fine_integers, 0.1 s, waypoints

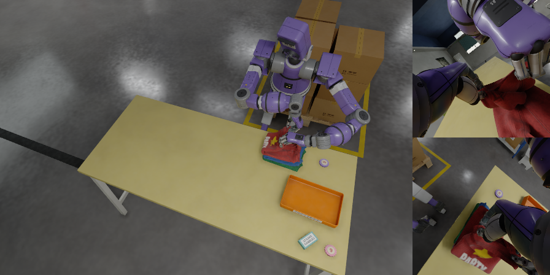R 365 77 181, 0 -47 -88, 0 88 -47, 0, tips 15 45 121, 19 58 125, 3 55 124, -12 52 122. L 489 77 181, 0 -46 -89, 0 89 -46, 0, tips 16 -45 122, 20 -59 126, 4 -57 125, -13 -52 122. Base. Camera 1439 72 1432, -53 -27 -80, -39 92 -5
36475,7652,18060,46,-30492,7552,0,1547,4543,12117,1861,5797,12507,319,5515,12410,-1228,5239,12157,48879,7738,18069,12,30489,-7387,0,1605,-4468,12151,1983,-5883,12569,391,-5671,12506,-1289,-5197,12169,0,0,0

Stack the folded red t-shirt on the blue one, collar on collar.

36515,11057,16094,28,-30593,7304,0,1916,6775,10936,2020,4122,11770,423,4777,12054,-1294,5374,12199,48892,11168,16186,20,30547,-7201,0,1904,-6680,11024,1967,-3900,11742,456,-4763,12073,-1291,-5282,12171,15,-48,0
